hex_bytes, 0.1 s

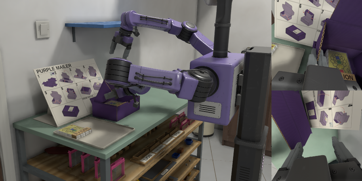R -96 231 1558, -31 93 19, -76 -37 53, 80. L -138 412 1391, -79 41 47, 50 -1 86, 6. Base. Camera 536, 0 27 96, 100 0 0

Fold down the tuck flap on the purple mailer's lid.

82179181380F7F27F4258800800800800800800FFA800800800
